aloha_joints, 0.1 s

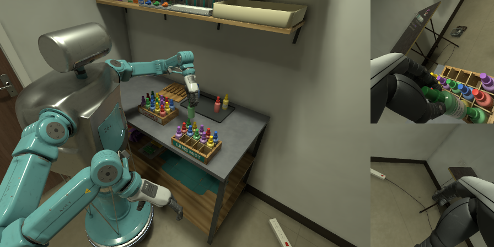R joints 37 72 -11 130 65 -87 41, 439 -348 200, 0 0 -100, 100 0 0, 96, tips 15 -12 123, 21 106 124, 4 106 125. L joints 69 56 -41 114 90 -79 -8, 469 209 222, 3 -3 -100, -53 85 -4, 15, tips 15 -32 124, 24 -62 125, 6 -61 125. Torso joints 300. Base. Camera 548 -621 752, -10 78 -62, 99 14 1
[1.209, 0.979, -0.716, 1.985, 1.569, -1.385, -0.136, 0.16, 0.015, -0.032, 0.124, 0.024, -0.062, 0.125, 0.006, -0.061, 0.125, 0.640, 1.264, -0.187, 2.269, 1.130, -1.526, 0.715, 1.00, 0.015, -0.012, 0.123, 0.021, 0.106, 0.124, 0.004, 0.106, 0.125, 0.300, 0.000, 0.000, 0.000]

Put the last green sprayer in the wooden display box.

[1.248, 0.821, -0.766, 1.975, 1.571, -1.412, -0.180, 0.00, 0.017, -0.051, 0.117, 0.022, -0.051, 0.121, 0.005, -0.052, 0.121, 0.638, 1.265, -0.185, 2.269, 1.131, -1.524, 0.715, 1.00, 0.015, -0.012, 0.123, 0.021, 0.106, 0.124, 0.004, 0.106, 0.125, 0.300, 0.000, 0.000, 0.000]
